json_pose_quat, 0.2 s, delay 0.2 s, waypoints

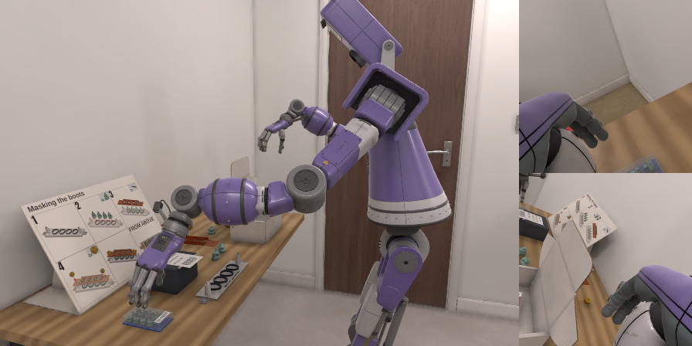R 466 -298 301, 11 14 -98, 63 75 18, 68, tips 15 5 125, 21 88 126, 4 89 126, -13 89 122. L 495 577 83, 20 0 -98, -1 -100 0, 78, tips 15 -1 125, 21 -93 126, 4 -93 125, -12 -94 122. Base. Camera -20 1244 511, 33 -93 -19, -94 -33 -1
{"right": {"position": [0.466, -0.298, 0.301], "rotation": [0.031, 0.340, 0.936, 0.084], "gripper": 0.068, "thumb": [0.015, 0.005, 0.125], "index": [0.021, 0.088, 0.126], "middle": [0.004, 0.089, 0.126], "ring": [-0.013, 0.089, 0.122]}, "left": {"position": [0.495, 0.577, 0.083], "rotation": [0.001, -0.995, 0.005, -0.103], "gripper": 0.078, "thumb": [0.015, -0.001, 0.125], "index": [0.021, -0.093, 0.126], "middle": [0.004, -0.093, 0.125], "ring": [-0.012, -0.094, 0.122]}, "base": [0.000, 0.000, 0.000]}

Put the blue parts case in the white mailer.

{"right": {"rotation": [0.030, 0.343, 0.935, 0.080], "thumb": [0.015, 0.004, 0.125], "index": [0.021, 0.087, 0.126]}, "left": {"position": [0.496, 0.578, 0.038]}}
